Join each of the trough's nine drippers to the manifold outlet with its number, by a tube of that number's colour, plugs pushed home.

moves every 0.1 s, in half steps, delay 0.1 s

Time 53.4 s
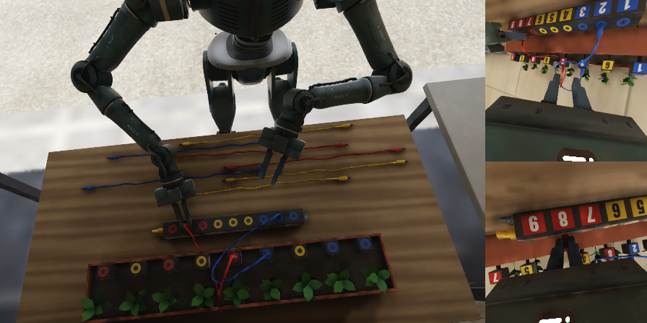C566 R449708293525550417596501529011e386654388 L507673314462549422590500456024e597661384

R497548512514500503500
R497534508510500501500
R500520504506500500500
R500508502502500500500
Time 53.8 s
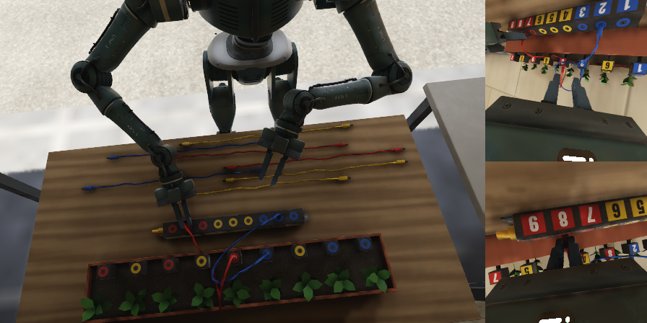C566 R449708293525550417596500529011e386654388 L507673314462550422590500456024e597661384

R502498500500500500500
R502496500
hold
R502496500498500498500
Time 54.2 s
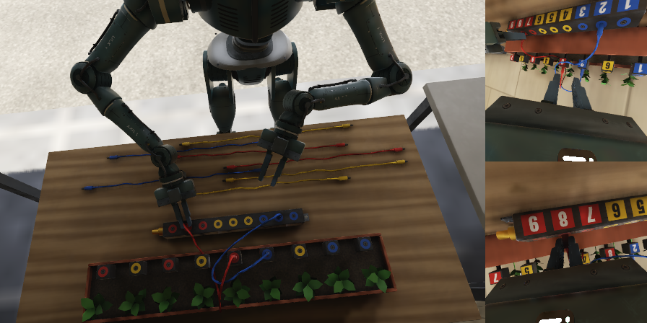C566 R449708293525550417596500529011e386654388 L507673313462550422590500456024e597661384

hold
hold
R502498500500500500513
R502500500
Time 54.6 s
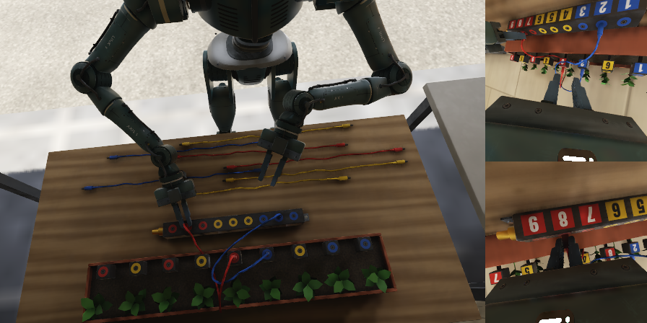C566 R449708293525550417596500529011e386654388 L507673314462550422590500456024e597661384

hold
R498504504
R493494513e488486505
R490482525 Le502494496
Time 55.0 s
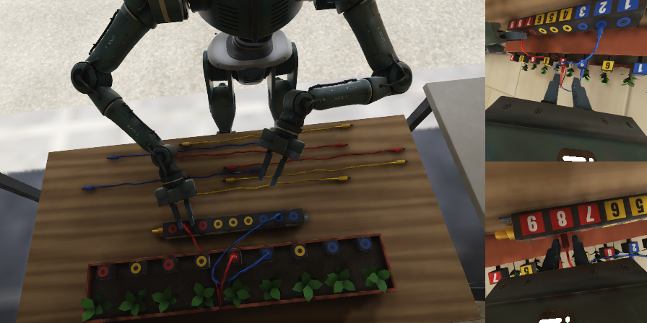C566 R450708293525550417596500529024e386654388 L507673314462550422590500456024e597661384

R487474537
R486470543
R489472539
R492478529
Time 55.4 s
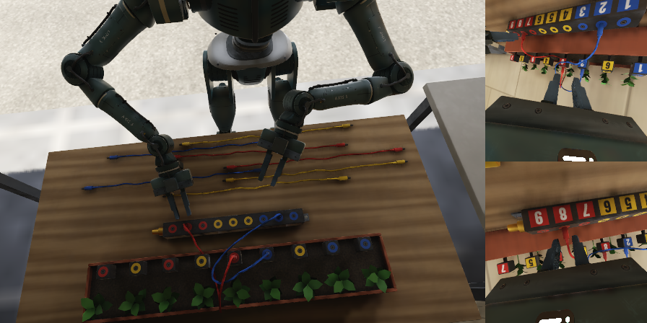C566 R447703301525550417596500529024e380649393 L507673314462550422590500456024e597660383

R495488516
hold
R500500500
hold
R500498504500498500495 L502498504500500500495
